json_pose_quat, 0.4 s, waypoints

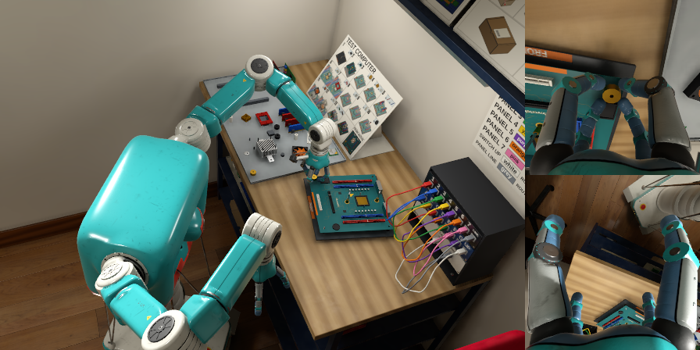R 367 -177 242, 0 -1 -100, -24 97 -1, 126, tips 0 -73 123, 72 0 123, 0 72 123, -72 0 123. L 451 397 51, 0 0 -100, -96 29 0, 27, tips 0 19 122, 20 0 122, 0 -21 123, -19 0 122. Base. Camera 454 -805 1326, -10 67 -73, 98 21 5
{"right": {"position": [0.367, -0.177, 0.242], "rotation": [0.000, 0.119, -0.993, 0.003], "gripper": 0.126, "thumb": [0.000, -0.073, 0.123], "index": [0.072, 0.000, 0.123], "middle": [0.000, 0.072, 0.123], "ring": [-0.072, 0.000, 0.123]}, "left": {"position": [0.451, 0.397, 0.051], "rotation": [0.002, 0.596, -0.803, 0.001], "gripper": 0.027, "thumb": [0.000, 0.019, 0.122], "index": [0.020, 0.000, 0.122], "middle": [0.000, -0.021, 0.123], "ring": [-0.019, 0.000, 0.122]}, "base": [0.000, 0.000, 0.000]}

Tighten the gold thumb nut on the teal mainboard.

{"right": {"rotation": [0.000, 0.115, -0.993, 0.003]}, "left": {"rotation": [0.001, 0.878, -0.479, 0.002], "gripper": 0.028, "thumb": [0.000, 0.021, 0.123], "index": [0.021, 0.000, 0.122], "ring": [-0.020, 0.000, 0.123]}}
